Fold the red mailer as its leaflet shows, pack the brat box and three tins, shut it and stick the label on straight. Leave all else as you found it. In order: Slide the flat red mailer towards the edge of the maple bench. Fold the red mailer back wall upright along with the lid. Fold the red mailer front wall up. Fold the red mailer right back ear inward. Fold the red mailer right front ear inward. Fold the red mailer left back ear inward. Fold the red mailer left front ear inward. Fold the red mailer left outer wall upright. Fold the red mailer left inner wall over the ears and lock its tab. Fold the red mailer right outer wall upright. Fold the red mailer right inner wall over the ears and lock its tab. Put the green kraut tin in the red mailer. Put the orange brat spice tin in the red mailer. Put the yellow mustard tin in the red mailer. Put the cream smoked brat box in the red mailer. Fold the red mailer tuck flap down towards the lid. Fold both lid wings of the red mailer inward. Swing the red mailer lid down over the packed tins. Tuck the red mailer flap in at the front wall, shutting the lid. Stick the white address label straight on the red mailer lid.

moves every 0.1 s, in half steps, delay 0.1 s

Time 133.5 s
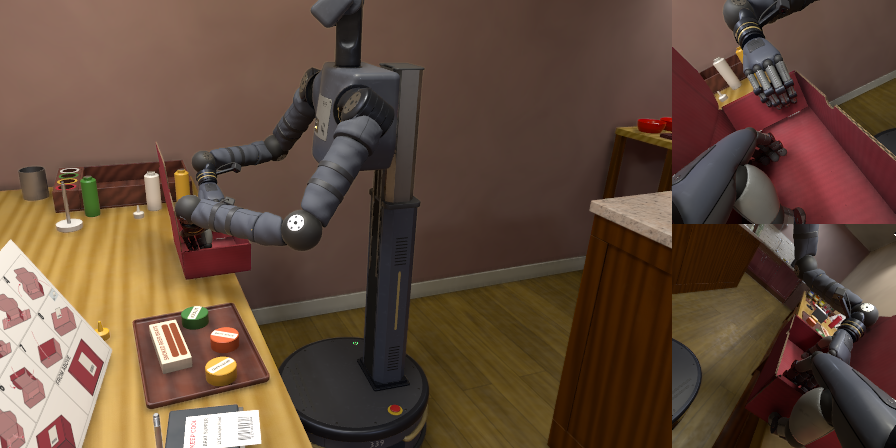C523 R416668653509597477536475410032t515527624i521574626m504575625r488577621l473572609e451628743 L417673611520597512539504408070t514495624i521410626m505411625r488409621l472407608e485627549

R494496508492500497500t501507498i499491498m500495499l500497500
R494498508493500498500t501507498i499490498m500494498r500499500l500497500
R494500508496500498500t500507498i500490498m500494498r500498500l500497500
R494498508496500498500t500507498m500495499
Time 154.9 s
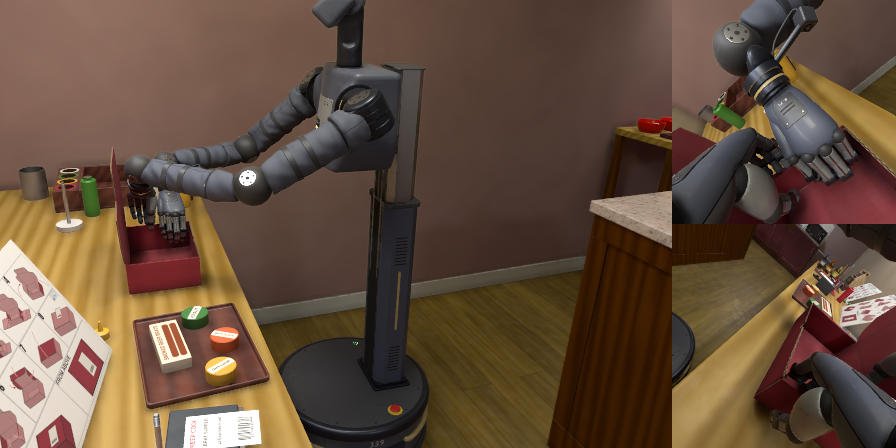C523 R391668633501600497536497407023t515529624i520567625m504566625r488568621l473569609e429623714 L374654621498600504531504405029t515475624i521432625m504430625r488430622l472428609e454609572

Rt500498500 L502540490
L504524486
Rr500501500 L507504478t500496500i500498501m500504500r500504500l500504500e504494480
L514484461495494497500t500495500i500509499m500506500r500505500l500505500e515496457
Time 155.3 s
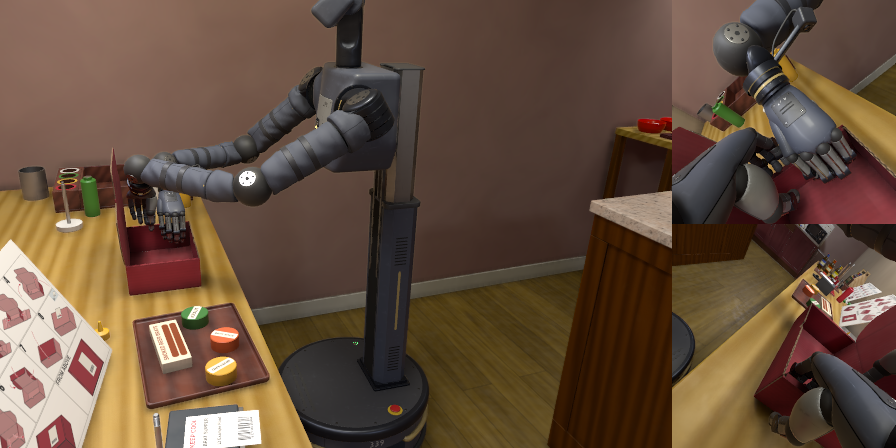C523 R390668633501600497536496407026t514526624i520567625m504567625r487567621l473570609e429623714 L375654620499600503532503405033t515475624i521424627m504430625r488431622l472428609e454609571

Ri501500500 L525468441499488499500i500513499r500505500l500505500
L538470419501482501500t500499500i500506499r500504500l500504500
R501496499t501497500i500502500m500503500r500502500l500503500 L546484404504480502500t500497499i500502499r500502500
R496482496501502501500 L547494400504476502500t500505500i500494500m500494500r500494501l500494501
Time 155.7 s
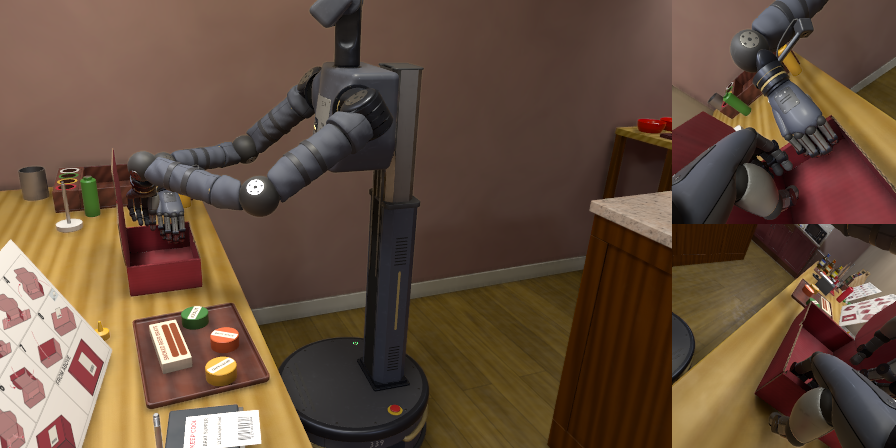C523 R390668632502600497536496407026t514526624i521568626m504567625r487568621l473570609e429623714 L381648605498600502541502409020t515470624i521436626m504435626r488437622l472435609e460610559

R489462494t500498500m500502500 L549498401504474502500t500518501i500481501m500482501r500483501l499482501
R482438492503504500500 L554500401503474500500t500527501i500474500m500477500r500477501l500476499
R476424491506506500500 L557500404501474499500t500522500i500480499m500481499r500483500l500481497
R463436495504504502500 L557502404500472500500r500487499l501490498
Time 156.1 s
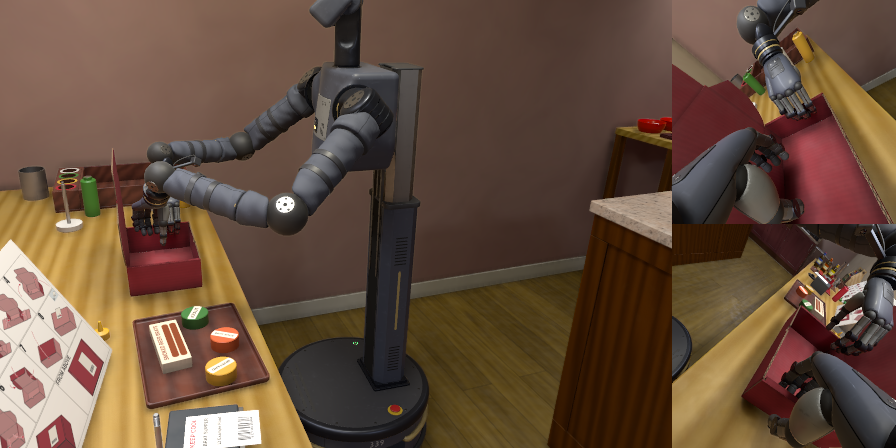C523 R387658631501600498534498406031t515524624i521570626m504570625r487570621l473572609e426620713 L392648584496600504558506419062t515491625i521414626m504414626r488417623l471413610e477614542

R454458503 L557502404500472500500l501496499
R454480508 L557502404500474500500r500496499e588484446
R461494510 L555504406500474500500
R478500509 L555508406500472500500
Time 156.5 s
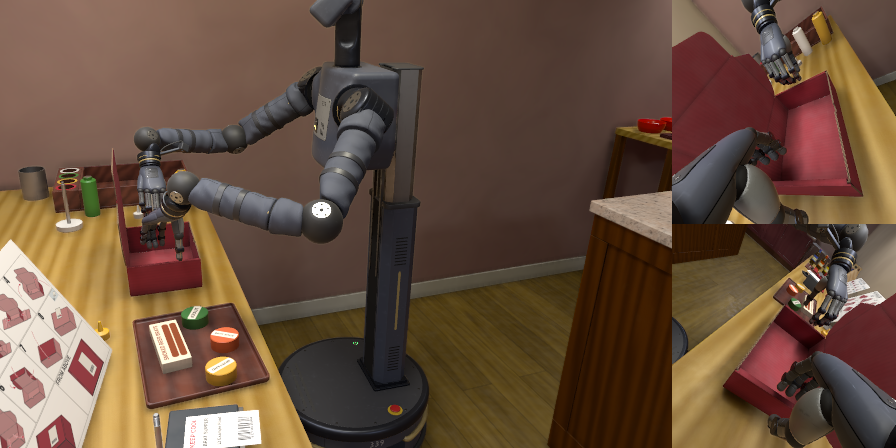C523 R378650632501600500533500406031t515524624i521570626m504570625r487570621l473572609e421613709 L404648563495600504573506432075t515498625i521408625m504408625r488408622l472406608e497613529

L557510407500472500500
L557518407500472500500
R500500500 L555526409500474500500
L554534410501474499500
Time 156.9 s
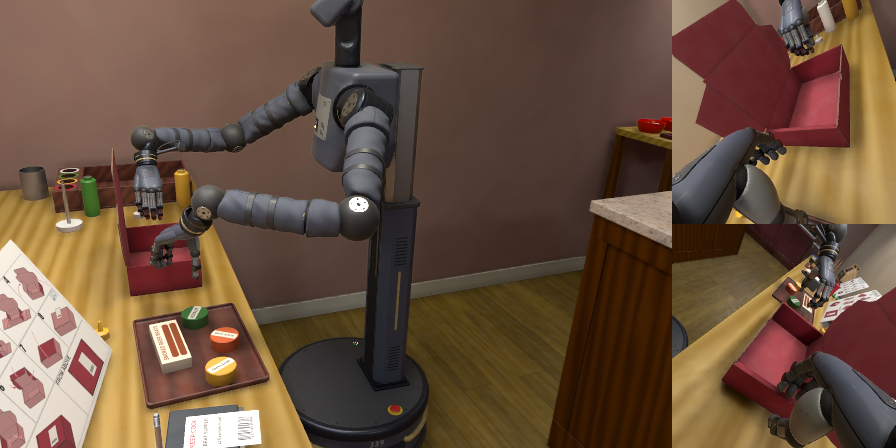C523 R376650632500600500533500406031t515524624i521570626m504570625r487570621l473572609e420612708 L416651542494600503586507449076t515499625i521408625m504408625r488408622l472407608e515608522

L549538417500476500500
L533542441500484500500
L517542471500492500500
L506528492
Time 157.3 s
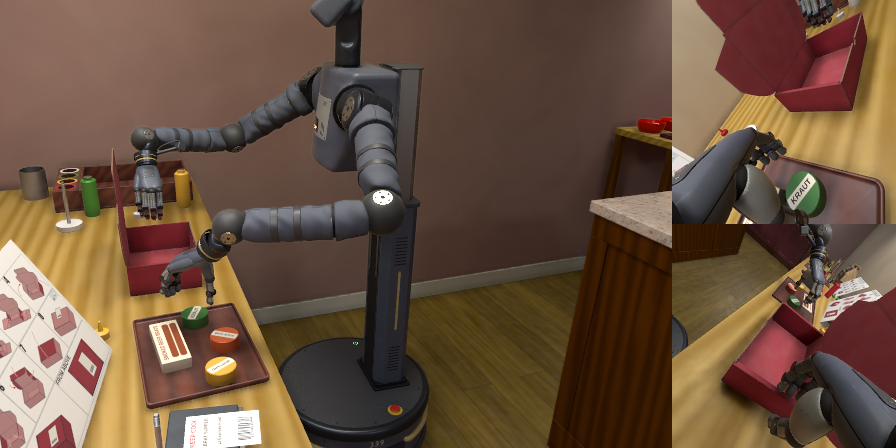C523 R376650632500600500533500406031t515524624i521570626m504570625r487570621l473572609e420612708 L425659527494600503592507463076t515499625i521408625m504408625r488408622l472407608e528604519

L501510499
hold
hold
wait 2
R500510494 L500516500500498500500r500499500l500499500
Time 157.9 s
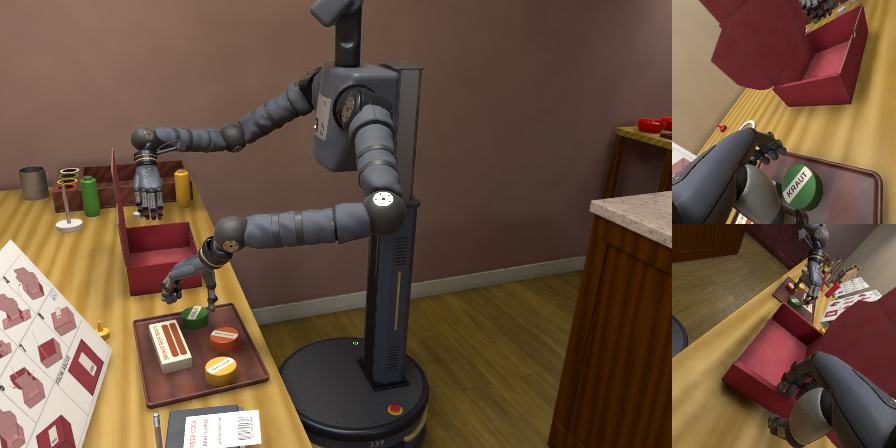C523 R376650632500600500533500406031t515524624i521570626m504570625r487570621l473572609e420612708 L426662527494600502593507463076t515499625i521408625m504408625r488408622l472407608e528605520

R502518490 L500534500
R502526493 L503542500500498500500
R500530500 L501536499
R500532503 L500522500
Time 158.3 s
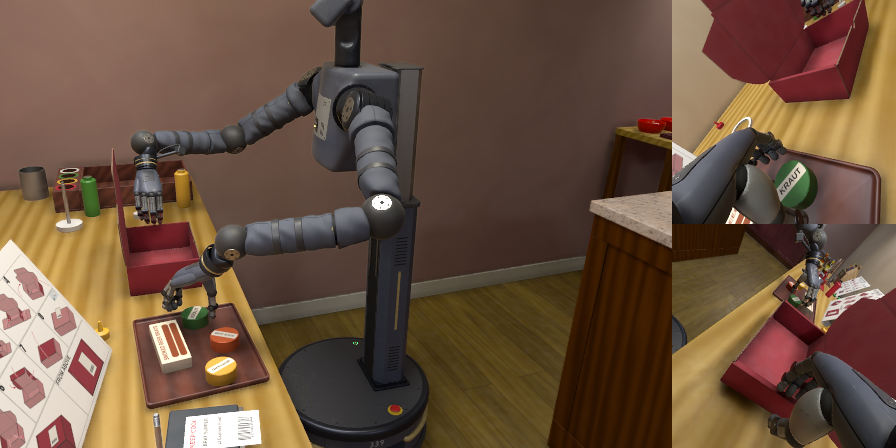C523 R376653631500600500533500406031t515524624i521570626m504570625r487570621l473572609e420613707 L426667527494600502593507464076t515499625i521408625m504408625r488407622l472407608e528607521

R498540507503500500500
R499540508i500503501
R498538510m499504503 Lt500497500i500505500m500504500r500504500l500504501
Ri501504501 Lt500496500i500506500m500505500r500505500l500505501
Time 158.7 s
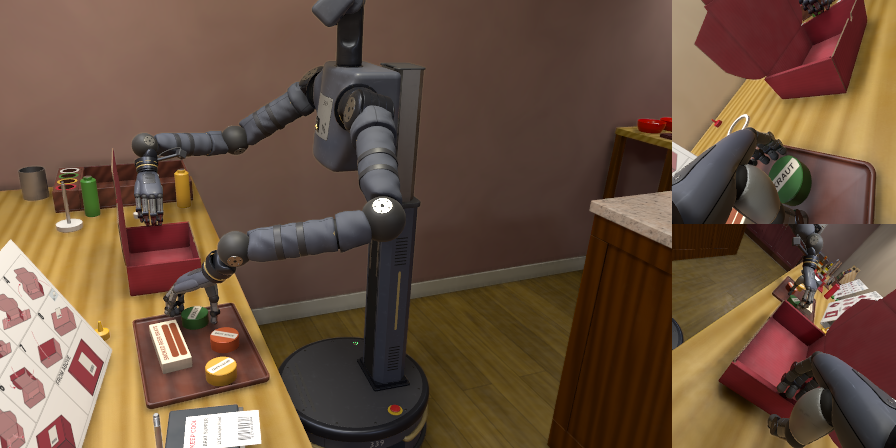C523 R376654630499600497533497406028t515524624i521567624m504567623r487570621l473572609e421613707 L427670527493600502593507464076t515499625i521408625m504408625r488407622l472407608e528608522

Ri501505502m499505504 Lt500496500i500506500m500505500r500505500l500505501
Ri501506502m499506504 Lt500496500i500506500m500505500r500505500l499501499
Lt500496500i500506500m500505500r500505500l499499499
Ri501507502m499507505 Lt500496500i500505500m500505500r500505500l499497498
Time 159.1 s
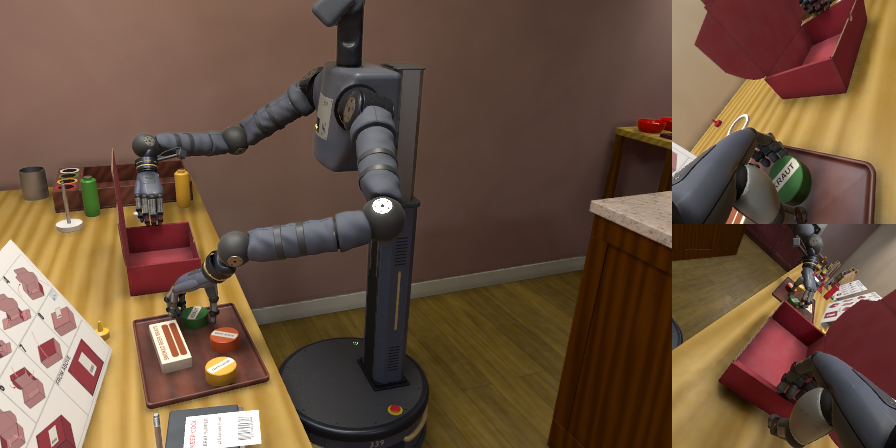C523 R376654630499600497533497406029t515524624i521567625m504567623r487570621l473572609e421614707 L427670527493600502593507464064t515494625i521416625m504414625r488413622l473417611e528609522

Rm499507505 Lt500496500i500505500m500505500r500505500l499497498
Ri501507502m499508505 Lt500496500i500505500m500505500r500505500l499496498
Ri501508502 Lt500501500i499500500m500505500r500505500l499492498
Rm499508505 Lt500497500i500501500m500499500r500505500
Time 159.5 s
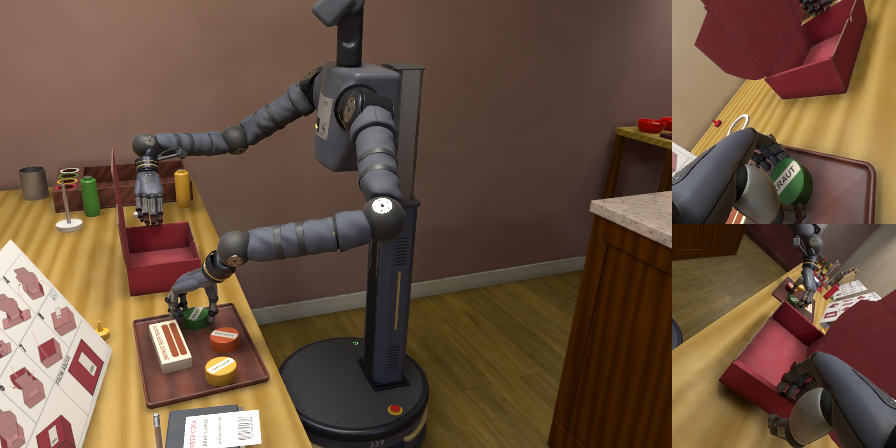C523 R376654630499600497533497406029t515524624i521568625m504568624r487570621l473572609e421614707 L427670527493600502593507464056t515491625i521421625m504420625r488420622l473418611e528609522

Rm499509505 Lt500491500i500503500m500500499r500504500
Ri501508501 Lt500485499i500506500m500501500
Rm499509505 Li499507500m500504500
Lt501487499i499509499m500506499r500501500
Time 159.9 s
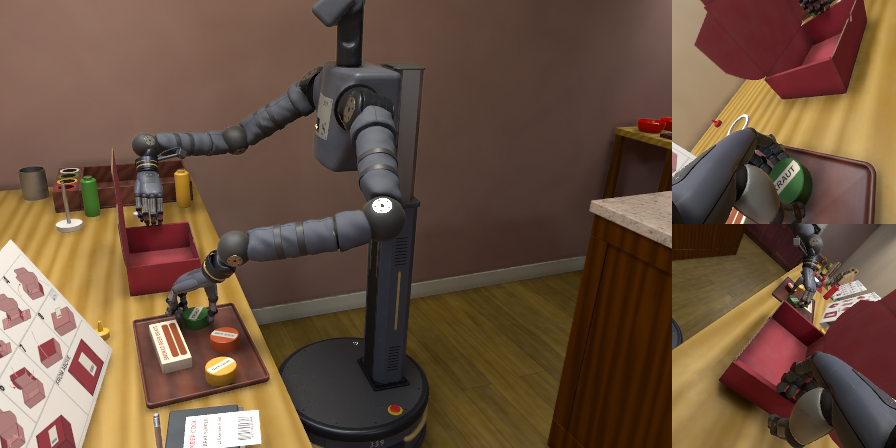C523 R376654631499600496533497406030t515524624i521569626m504569624r487570621l473572609e421614707 L427670527493600502593507464054t515489625i521420626m504419625r488425622l472410609e528609522

Rm499510506 Li500510499r500502500
Ri500496499
Ri499494499m499512507
Rm499513507
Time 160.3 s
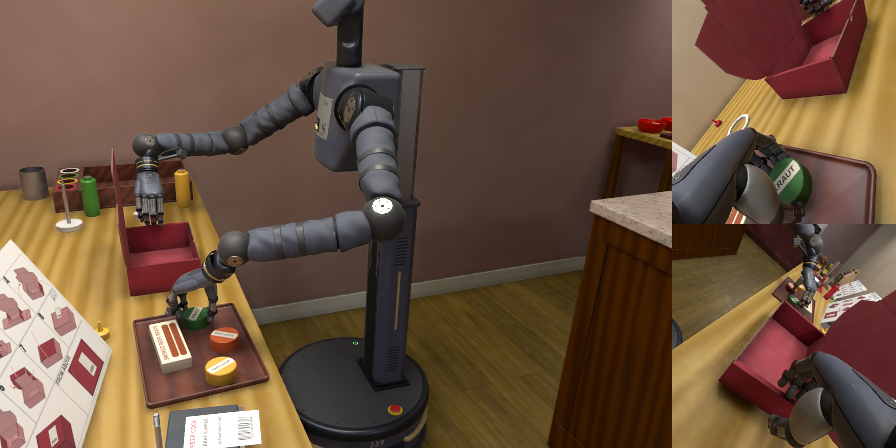C523 R376654630499600496533497406032t515523624i522575626m504567623r487570621l473572609e421614707 L427670527493600502593507464053t515489625i521421626m504420625r488427622l472410609e528609522

Rm499514507
L492504499
Rm499515507
L492504499
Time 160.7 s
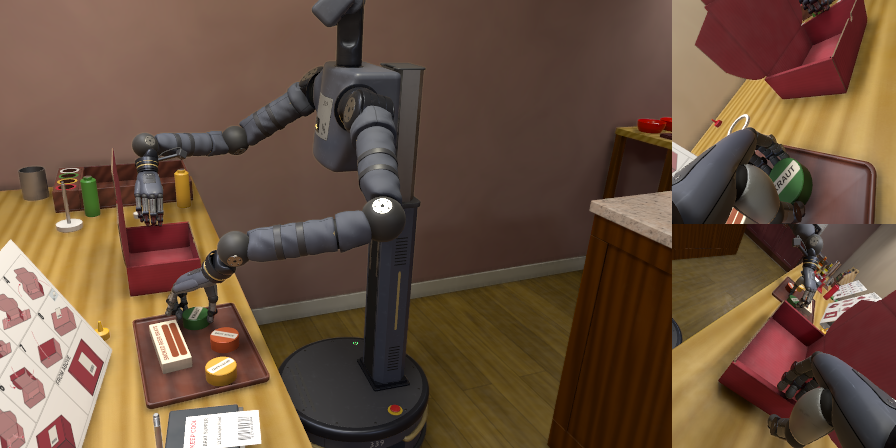C523 R376654630499600496533497406030t515523624i521571626m504567624r487570621l473572609e421614707 L426670527493600502593507464053t515489625i521421626m504420625r488427622l472410609e528609522

hold
Rm499515507
Rm499516507
R498532510 L494496500
R496516514 L494474500
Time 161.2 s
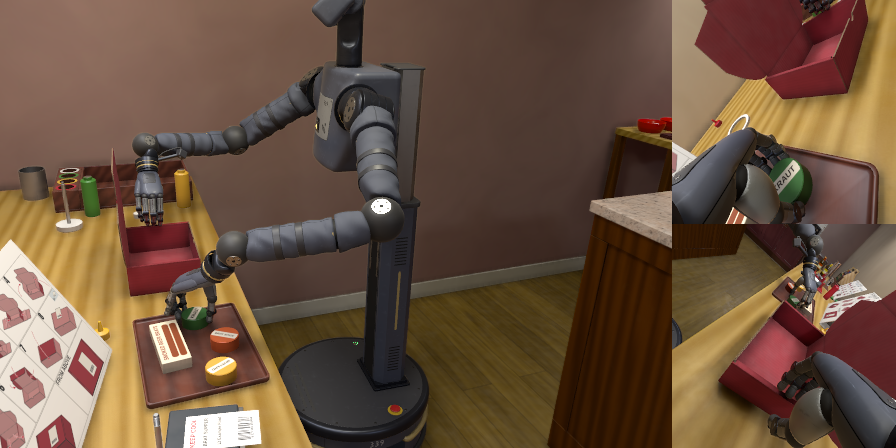C523 R376654630499600496533497406031t515523624i521571626m504568624r487570621l473572609e421614707 L426670527493600502593507464053t516489625i521421626m504420625r488427622l472410609e527609522

R495494518507502496500t500498500i500502500m499519506r500503500l500503500 L493448507500502500500
R493472522503506497500m500517504 L487426525500506500500
R496458522494514500500m500512501 L481424548500510500500
R495460528489522499500m501492497 L474440573500514500500
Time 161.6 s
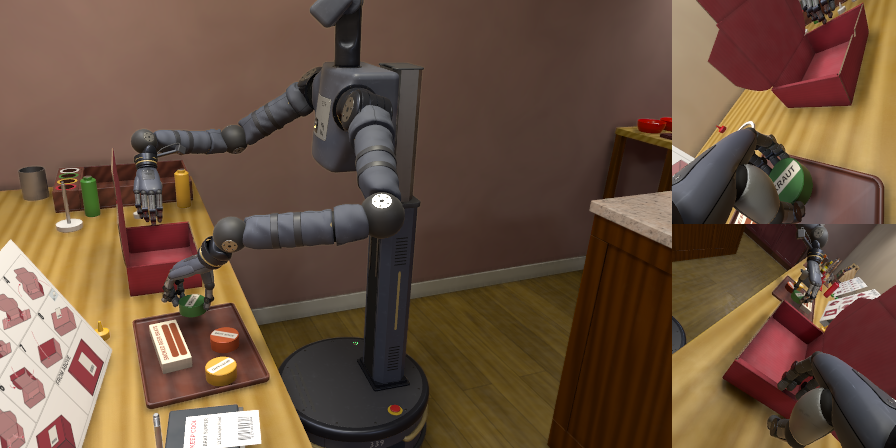C523 R375651633500600498531498405041t515522624i521572626m503585630r487572621l473575609e420613710 L424660529493600502592507462053t516489625i521421626m504420625r488427622l472410609e528605520

R495478531484528500500m500487496 L467460593500518500500
R492486531482532500500m500488496 L463472600500520500500
R494490532483532499500e530516559 L461482601501522499500
R494488532483530499500 L461490601501522499500
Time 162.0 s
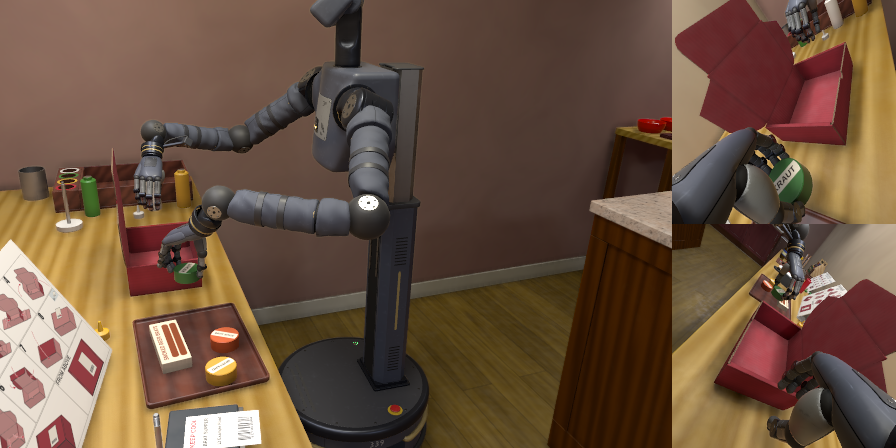C523 R374645639498599487512488401037t515522624i521572626m504575626r487573621l473575609e425616720 L418650547494600503587507451053t516489625i521421626m504420625r488427622l472410609e519608521

R495488531482530500500 L463494600500520500500
R495488531482532500500 L463498600500520500500
R495488531483532502500 L462498603501522501500
R494488529483530502500 L461500601501522501500
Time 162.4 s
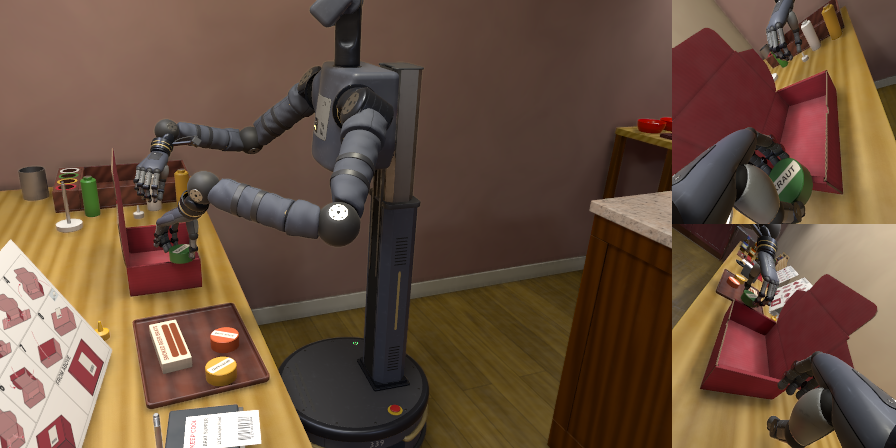C523 R372642646494597475489475404036t515521624i521572626m504573626r487573621l473575609e432619732 L409648569495600504578506438053t516489625i521421626m504420625r488427622l472410609e504614528

R494490527484526500500 L461500601500520500500
R497492521489520499500 L461498601500520500500
R499496514492514499500 L464498601501522501500
R500498506 L464498598501522501500
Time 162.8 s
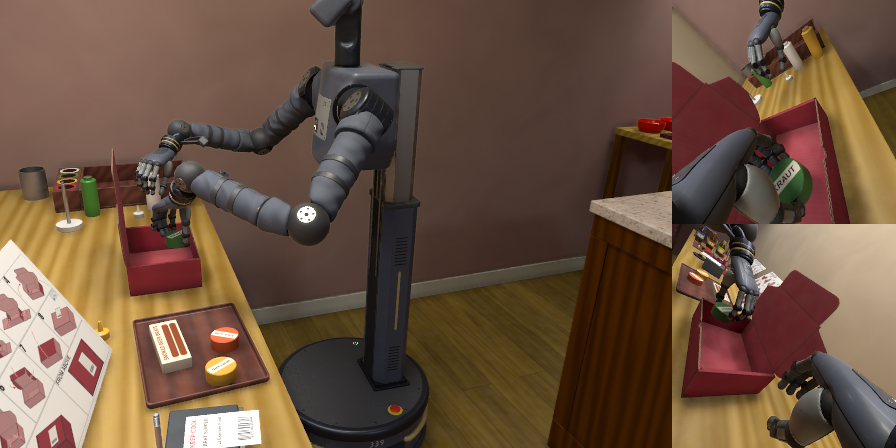C523 R371639651488593466470464411036t515521624i521572626m504573626r487573621l473575609e439621739 L401648592496600505567507426053t516489625i521421626m504420625r488427622l472410609e488618538

L466500591499518501500
R500500500500500500500 L473500572499514501500
L483498547501510501500
R501500499 L493498519
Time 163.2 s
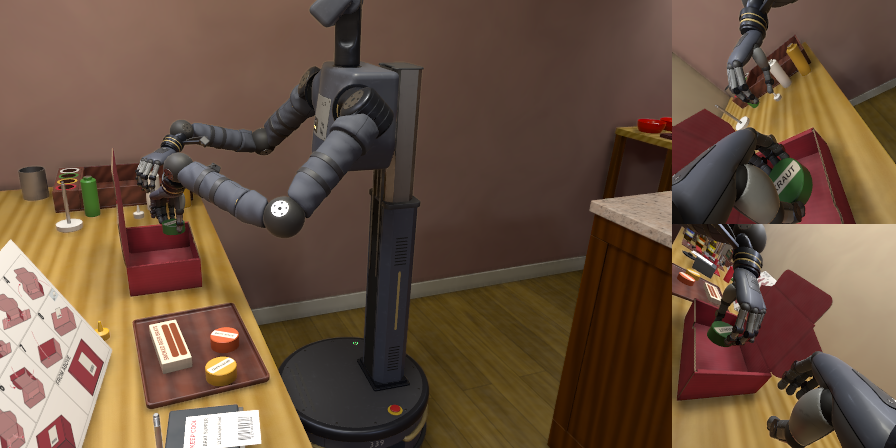C523 R371639652487593465468462413036t515521624i521572626m504573626r487573621l473575609e441622740 L394648611496600505556506417053t516489625i521421626m504420625r488427622l472410609e474619550

hold
hold
hold
hold
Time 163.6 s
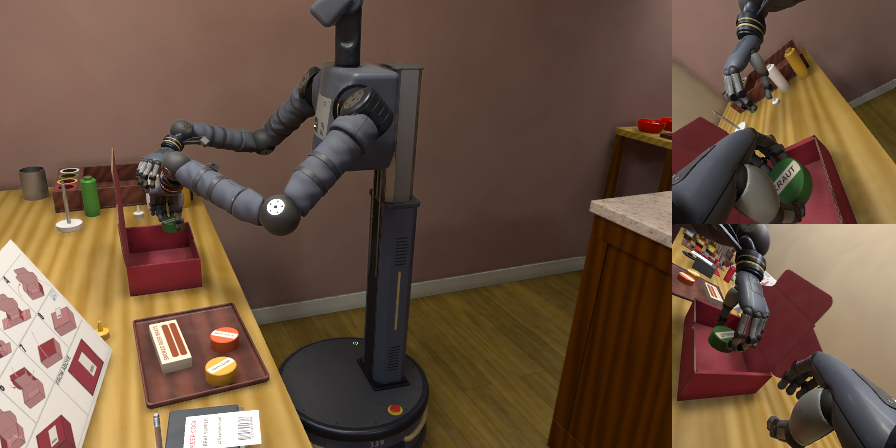C523 R371639652487593465468462413036t515521624i521572626m504573626r487573621l473575609e441622740 L393648613496600506554507416053t516489625i521421626m504420625r488427622l472410609e473619551

hold
L503498500
L506496500
hold
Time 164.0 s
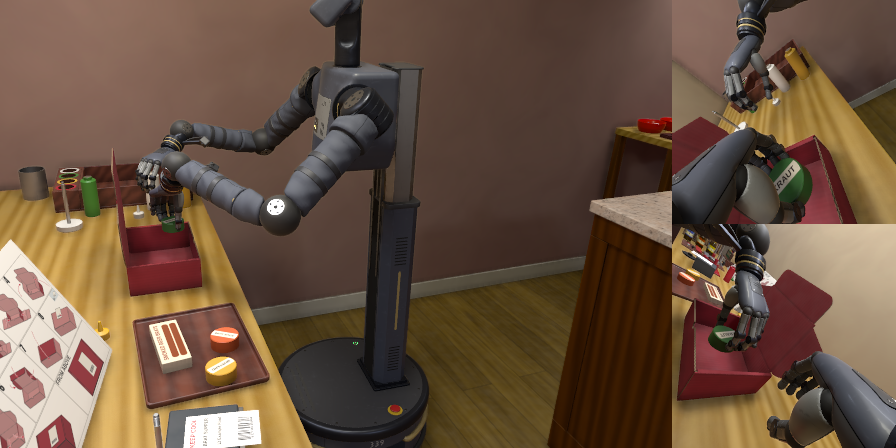C523 R371639652487593465468462413036t515521624i521572626m504573626r487573621l473575609e441622740 L393648613496600506554507416053t516489625i521421626m504420625r488427622l472410609e473619551

L501498499499500499500
L500500500
hold
L500508500
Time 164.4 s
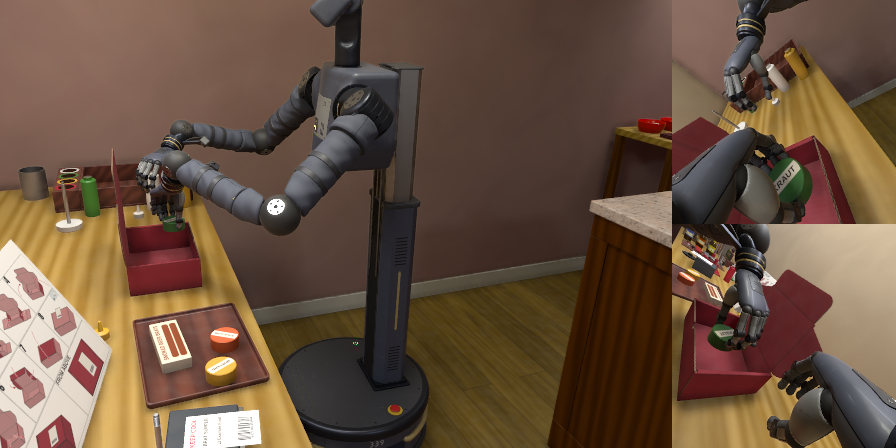C523 R371639652487593465468462413036t515521624i521572626m504573626r487573621l473575609e441622740 L393648613496600506554507416053t516489625i521421626m504420625r488427622l472410609e473619551

L500530500
L500556500
L499580499
L499588499
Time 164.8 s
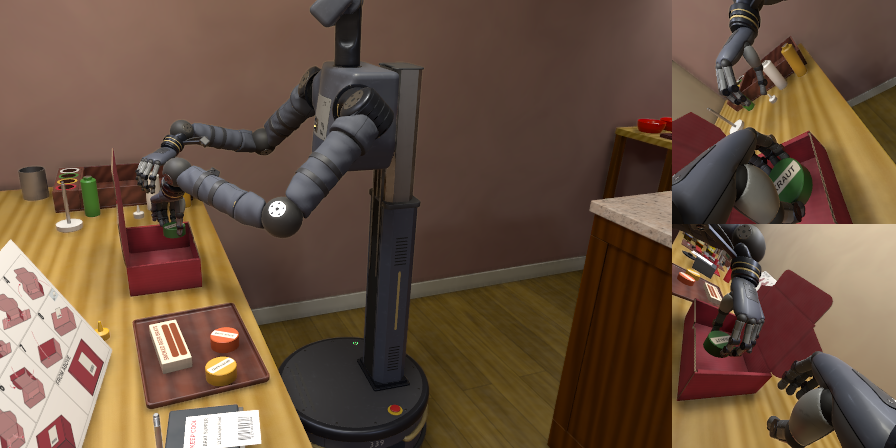C523 R371639652487593465468462413036t515521624i521572626m504573626r487573621l473575609e441622740 L393654613497600505554506416053t516489625i521421626m504420625r488427622l472410609e474621552

L500572500
L501546501t500491499i499506499m501503500
L501520501t500498500i500501500m500501500
Lt500501500i500499500m500499500r500499500l500499500
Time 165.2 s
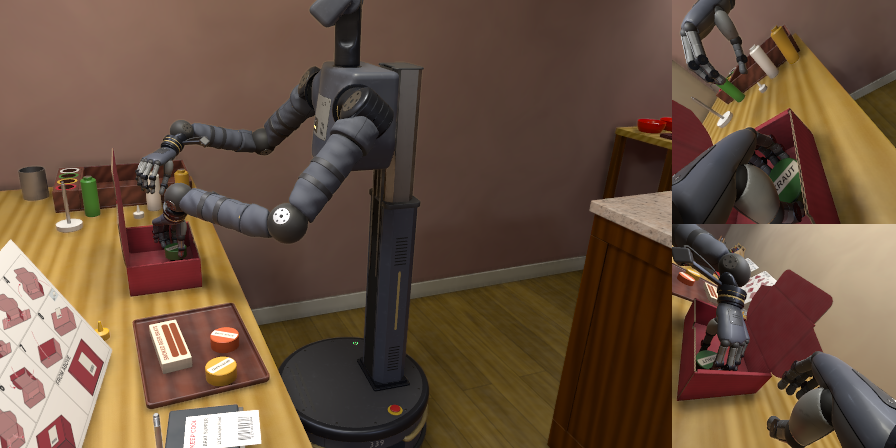C523 R371639652487593465468462413036t515521624i521572626m504573626r487573621l473575609e441622740 L393669613496600506554507416054t515489625i521421626m504420625r488427622l472410609e477626555

Lt500502500i500497500m500497500r500497500l500498499
Lt500503500i500496500m500496500r500496500l500496499
Lt500505500i500493500m500494500r500493500l500494498
Li500493500m500494500r500486500
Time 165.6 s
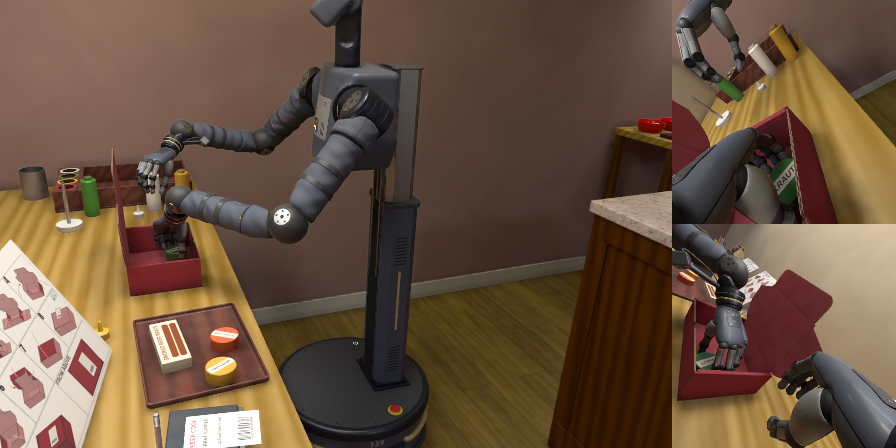C523 R371639652487593465468462413036t515521624i521572626m504573626r487573621l473575609e441622740 L393670613496600505554507416059t515492625i521418626m504417625r488424622l472409609e477626556

Lt500502500l500499500
Ll500502501
Ll500504501
Ll500503501
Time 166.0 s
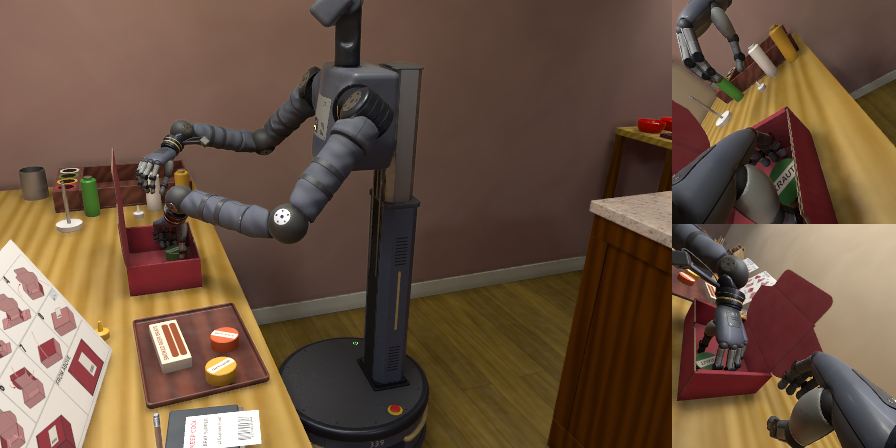C523 R371639652487593465468462413036t515521624i521572626m504573626r487573621l473575609e441622740 L393670613496600505554507416069t515496625i521411626m504411625r488411622l472407608e477626556

hold
hold
L500476500
L500448500e491482481
L500420497
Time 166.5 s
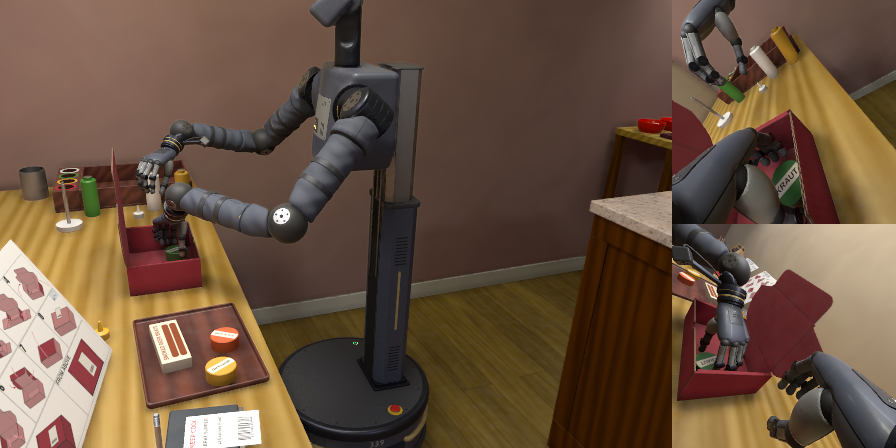C523 R371639652487593465468462413036t515521624i521572626m504573626r487573621l473575609e441622740 L393666613496600505554507416069t515496625i521411626m504411625r488410622l472409608e477625555

L505408490500498500500t500503500i500497500m500496500r500497500l500497499
L520426459500492500500
L539460426500488500500
L547484405501484499500
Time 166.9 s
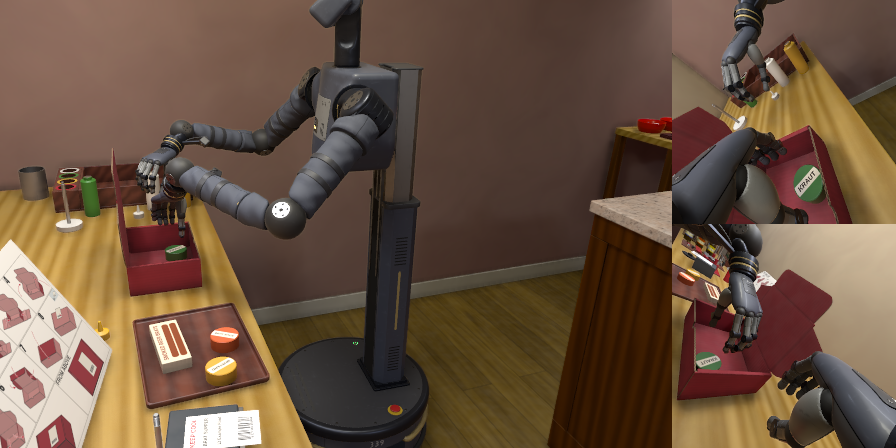C523 R371639652487593465468462413036t515521624i521572626m504573626r487573621l473575609e440622740 L396650607496600505558507419075t515498625i521409626m504408625r488408622l472406608e476620548

L549496401501484499500
L549498401499484499500
L549498404499484499500
L549498404500484500500
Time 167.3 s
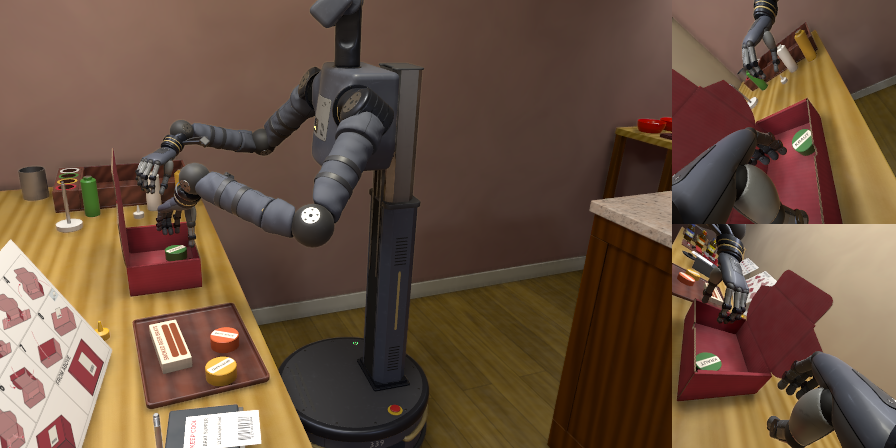C523 R371639651487593465468462413036t515521624i521572626m504573626r487573621l473575609e440622740 L406649586495600504567507426075t515498625i521408626m504407625r488408622l472406607e492618535

L550498403500484500500
L549498401499484499500
L549500401500484497500
L547502402500484497500
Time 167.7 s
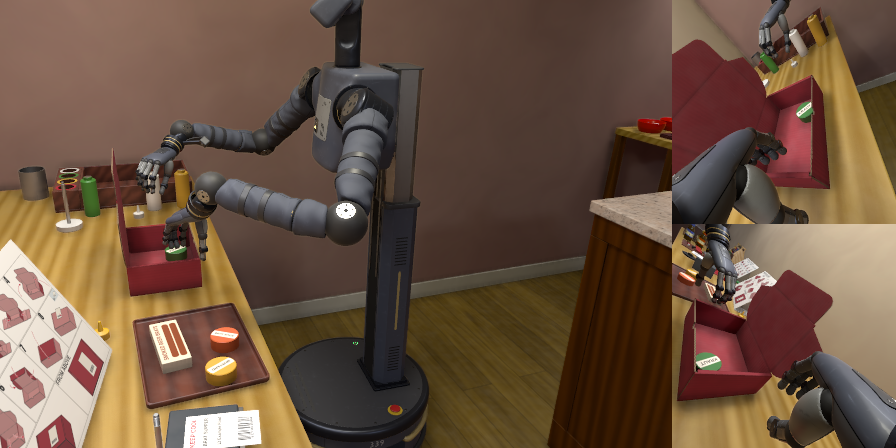C523 R371639651487593465468462413036t515521624i521572626m504573626r487573621l473575609e440622740 L417648565495600504576506435075t515498625i521408626m504407625r488408622l472406607e510612525

L547504402499484499500
L549508401500484500500
L550514403500484500500
L549516404499484499500
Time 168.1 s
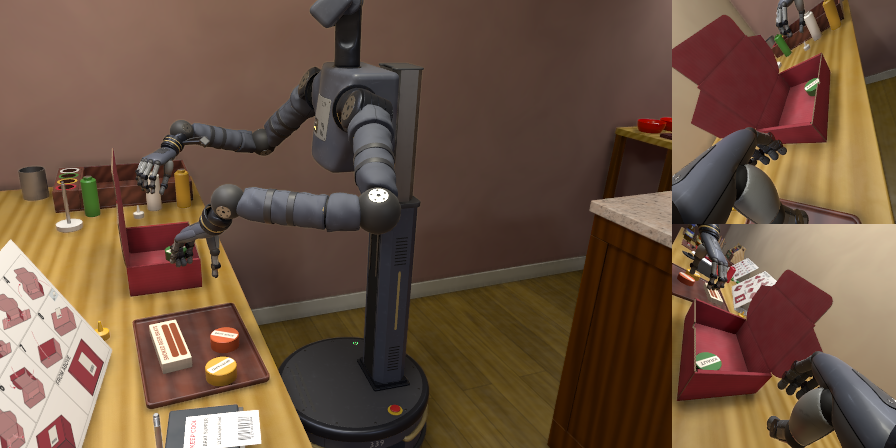C523 R371639652487593465468462413036t515521624i521572626m504573626r487573621l473575609e441622740 L428650543495600504583506445075t515498625i521408626m504407625r488408622l472406607e526603518

L546518404499484499500
L546518404500484500500
L549518404500484500500
L549518404499484499500
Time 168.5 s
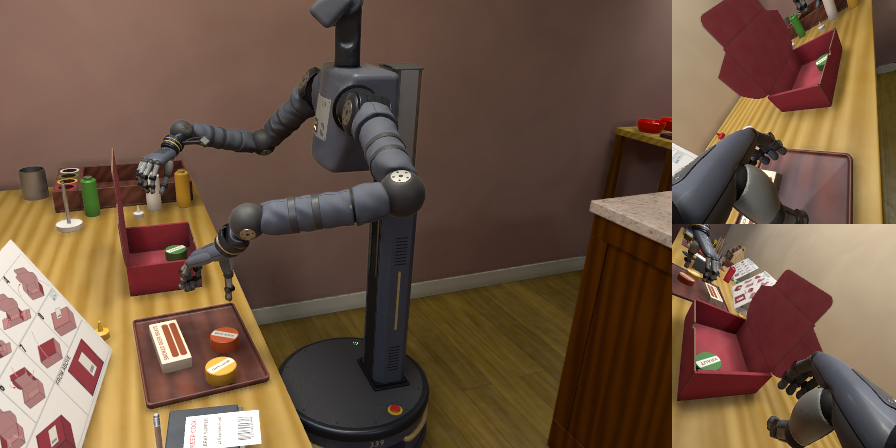C523 R371639652487593465468462413036t515521624i521572626m504573626r487573621l473575609e441622740 L437653525495600503589506454075t515498625i521408626m504407625r488408622l472406607e537592516

L545520409499484499500e517464495
L531530438499490499500e507488499
L516536470499494499500
L505526490500498500500
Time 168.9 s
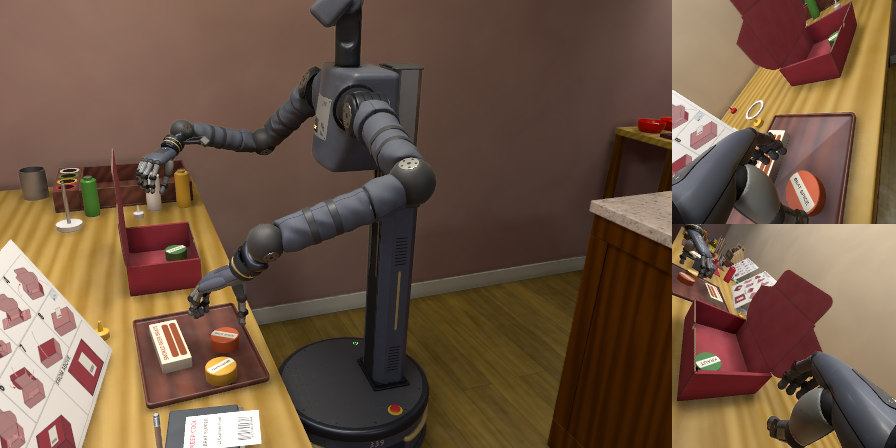C523 R371639652487593465468462413036t515521624i521572626m504573626r487573621l473575609e441622740 L446659506495600502593505464075t515498625i521408626m504407625r488408622l472406607e541586515

hold
hold
hold
hold
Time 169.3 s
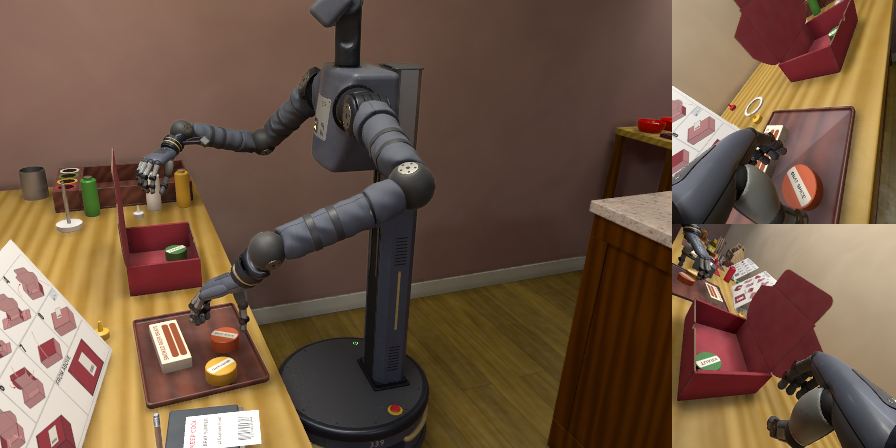C523 R371639652487593465468462413036t515521624i521572626m504573626r487573621l473575609e441622740 L447661505495600502593505464075t515498625i521408626m504407625r488408622l472406607e541588515

L501518501
L504534502
L504540502
L501536501
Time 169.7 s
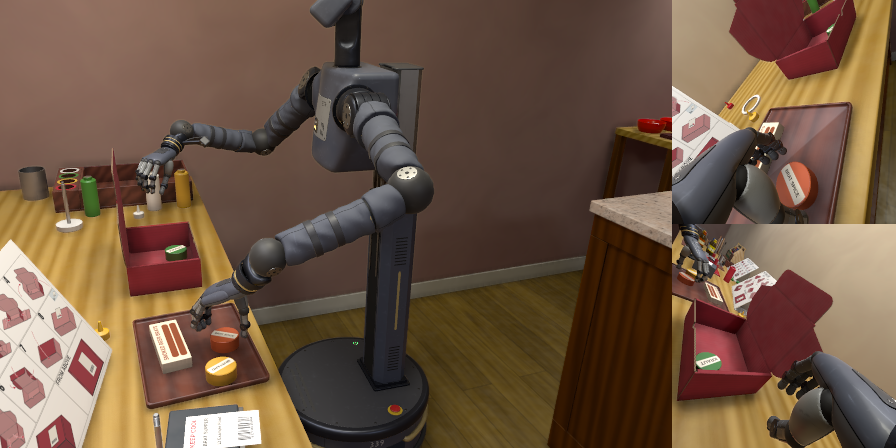C523 R371639652487593465468462413036t515521624i521572626m504573626r487573621l473575609e441622740 L447666505495600502593505464075t515498625i521408626m504407625r488408622l472406607e541590516

L500522500
hold
hold
Lt500497500i500503500m500504500r500504500l500502501
Lt500496500i500504500m500505500r500505500l500503501
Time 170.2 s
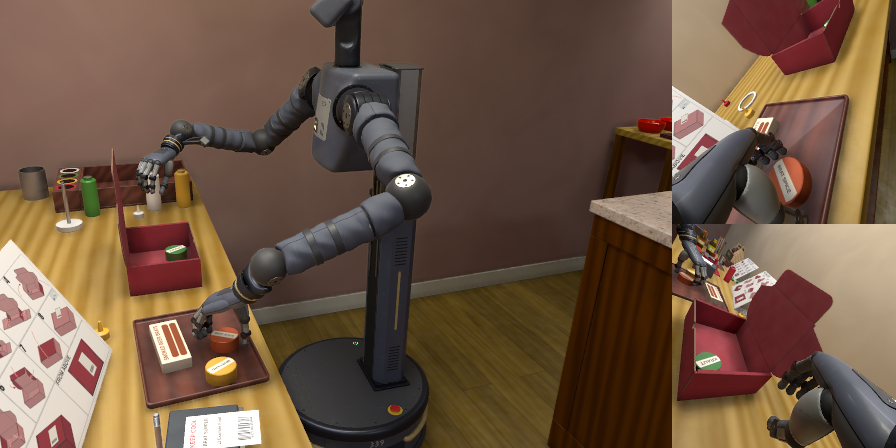C523 R371639652487593465468462413036t515521624i521572626m504573626r487573621l473575609e441622740 L447670505495600502593505464075t515498625i521408626m504408625r488408622l472406607e540594517

Li500504500m500505500r500505500l500504501
Lt500496500i500504500m500505500r500505500l500505501
Lt500496500i500504500m500505500r500505500l500507501
Li500504500m500505500r500505500l500506500
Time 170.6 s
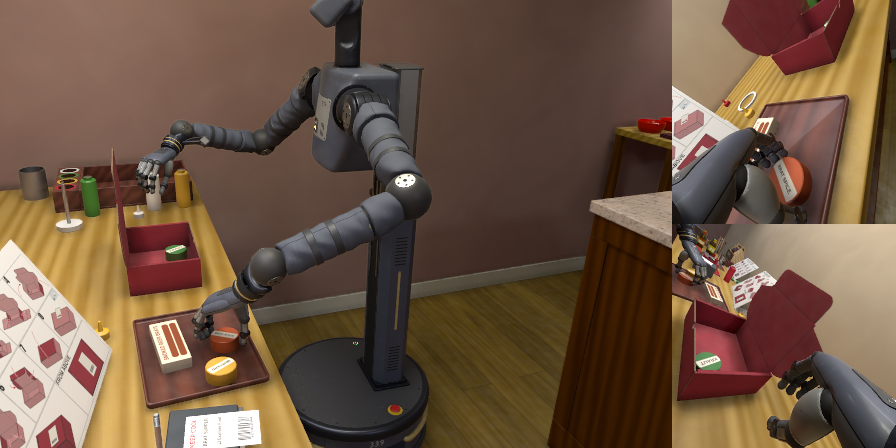C523 R371639652487593465468462413036t515521624i521572626m504573626r487573621l473575609e441622740 L447670505495600502593505464064t515493625i521414626m504414625r488415622l472412609e540594517

Lt500496500i500504500m500505500r500505500l500505500
Lt500496500i500504500m500505500r500505500l500504500
Lt500496500i500505500m500505500r500505500l500505500
Lt499501500i500505500m500499500r500505500l500505500
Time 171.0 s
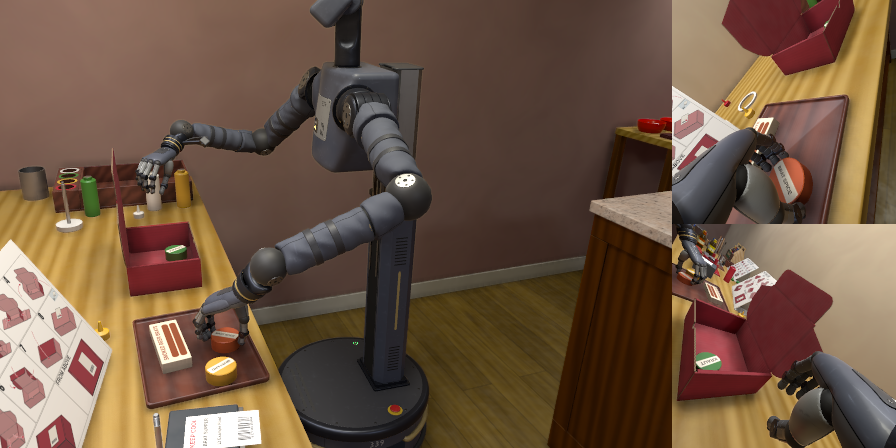C523 R371639652487593465468462413036t515521624i521572626m504573626r487573621l473575609e441622740 L447670505495600502593505464056t516490625i521419626m504419625r488421622l472420609e540594517

Lt500497500i500501500m500501500r500503500l500502500
Lt500491499i500502499m500502499
Lt501485499i499505499m500504499
hold
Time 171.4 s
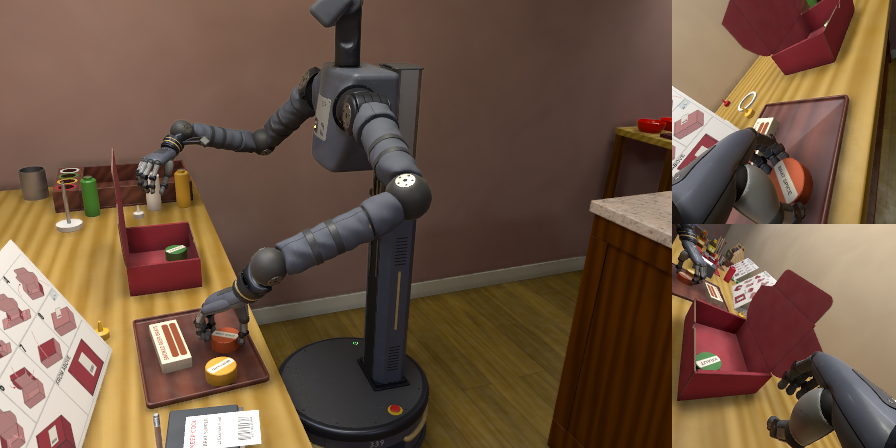C523 R371639652487593465468462413036t515521624i521572626m504573626r487573621l473575609e441622740 L447670505495600502593505464055t515489624i521419625m504419625r488425622l472423609e540594517

Lt501486499i499509499m500506499r500502500l500502500
hold
hold
L501478501
L498454504
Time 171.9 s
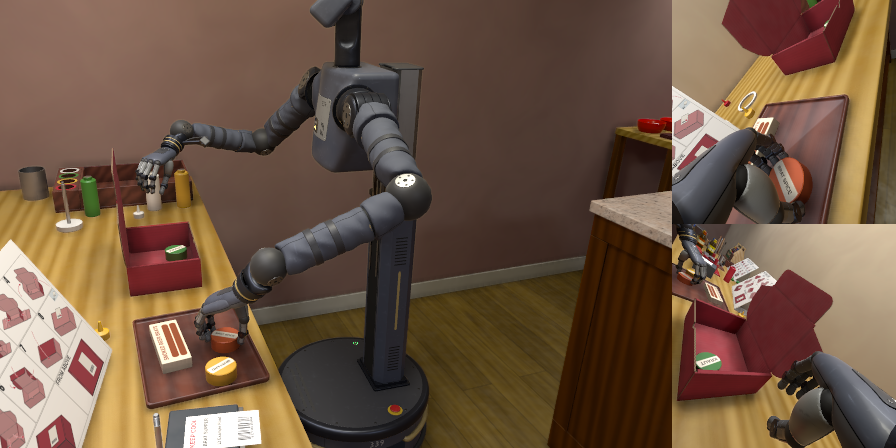C523 R371639652487593465468462413036t515521624i521572626m504573626r487573621l473575609e441622740 L447670505495600502593505464054t516489625i521419625m504420625r488426622l472424609e540594517

L490434516500502500500
L482430534500508500500
L469446559500514500500
L458470580500518500500
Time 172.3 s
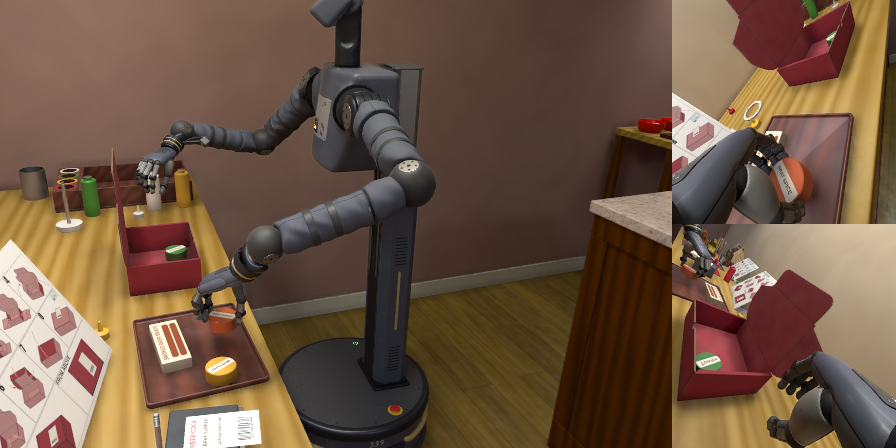C523 R371639652487593465468462413036t515521624i521572626m504573626r487573621l473575609e441622740 L445657509495600502592505462054t516489625i521420625m504420625r488427622l472425609e541586515

L451482589500518500500
L451484589500520500500t499486498
L452486591500520500500
L452486591501520501500
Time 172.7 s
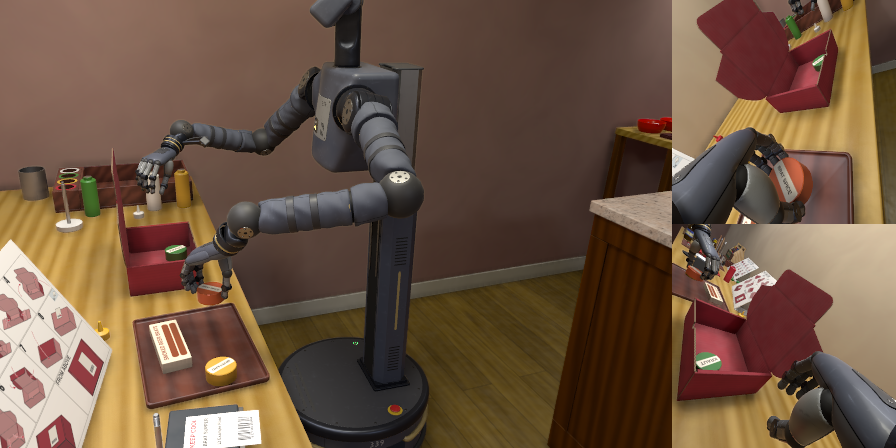C523 R371639651487593465468463413036t515521624i521572626m504573626r487573621l473575609e441622740 L435652527495600502586505449054t516489624i521420625m504420625r488427622l472425609e535594516

L452484591501520501500
L453486589500520500500
L452488591500520500500
L452492591500518500500
